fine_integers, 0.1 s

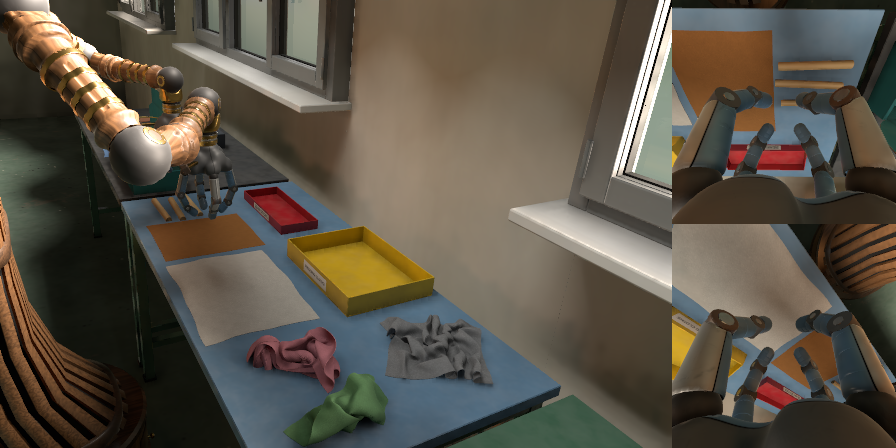R 469 -240 220, 0 0 -100, 0 100 0, 54, tips 0 -37 179, 36 0 179, 0 36 179, -36 0 179. L 500 221 198, 0 0 -100, -71 71 0, 53, tips 0 37 179, 36 0 178, 0 -36 178, -36 0 178. Base. Camera 55 -1617 808, 47 79 -40, 87 -49 6
46925,-24035,21976,6,-31391,59,5355,0,-3698,17864,3636,2,17882,2,3618,17898,-3617,3,17898,49978,22103,19849,11995,-28988,4,5341,0,3678,17875,3625,0,17843,-2,-3623,17844,-3624,1,17843,0,0,0

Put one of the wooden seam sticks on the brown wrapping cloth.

46959,-24109,21941,3,-31400,14,5372,0,-3737,17851,3675,2,17896,2,3655,17911,-3656,2,17912,50010,22037,19846,11999,-28997,-40,5366,0,3677,17880,3660,0,17856,-2,-3657,17857,-3659,1,17856,-475,2082,51
